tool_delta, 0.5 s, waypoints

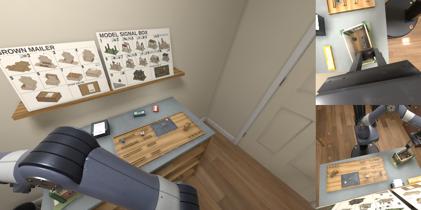R -439 545 202, 27 94 23, 63 1 -78, 38. Base. Camera 755, 0 62 79, 100 0 0

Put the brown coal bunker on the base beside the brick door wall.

R408487519500500500492 B500500500
